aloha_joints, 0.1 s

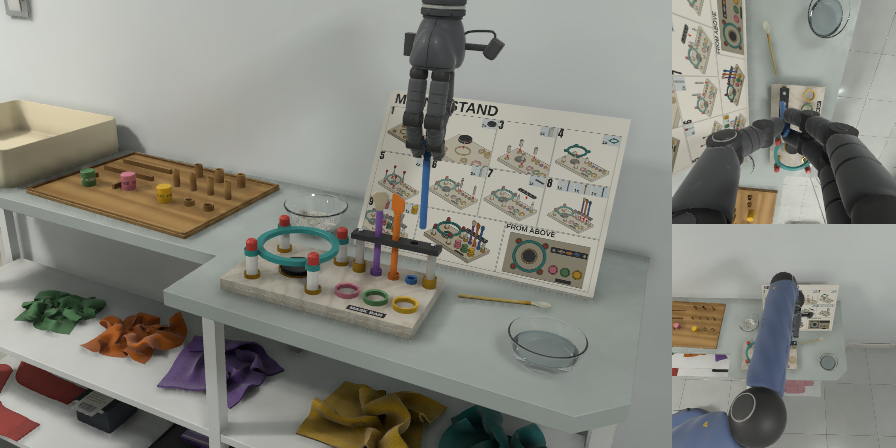R joints 123 45 -137 80 -73 26 -85, 852 -544 252, -1 0 -100, -91 -41 1, 0, tips 0 -11 176, 15 8 177, -15 8 178. Torso joints 743. Base. Camera 133 -1138 518, 62 68 -40, 75 -66 3
[2.144, 0.793, -2.389, 1.392, -1.267, 0.445, -1.489, 0.00, 0.000, -0.011, 0.176, 0.015, 0.008, 0.177, -0.015, 0.008, 0.178, 0.743, 0.000, 0.000, 0.000]

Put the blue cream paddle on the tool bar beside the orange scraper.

[2.131, 0.801, -2.384, 1.404, -1.253, 0.426, -1.476, 0.00, 0.000, -0.002, 0.172, 0.015, 0.002, 0.174, -0.015, -0.001, 0.174, 0.743, 0.000, 0.000, 0.000]
